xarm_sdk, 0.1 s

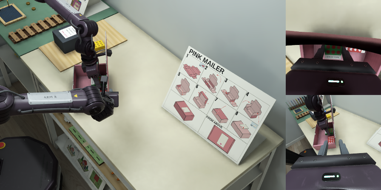R 573 -155 1008, 2 87 -50, 100 -4 -3, 36. L 534 80 843, 18 1 -98, 1 -100 0, 53. Base. Camera 649 -1207 2090, 5 69 -73, 100 -7 0
right.set_servo_cartesian([573.3, -154.6, 1008.1, -176.5, -60.2, 84.7])
right.set_gripper_position(279)
left.set_servo_cartesian([533.7, 80.2, 843.4, -179.8, -10.6, 0.5])
left.set_gripper_position(412)
base.move(0.0, 0.0, 0.0)

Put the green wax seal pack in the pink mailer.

right.set_servo_cartesian([573.0, -154.5, 1008.3, -176.4, -60.2, 84.7])
left.set_servo_cartesian([532.8, 80.5, 823.2, -179.8, -11.0, 0.5])
left.set_gripper_position(297)
base.move(0.1, -0.1, 0.0)
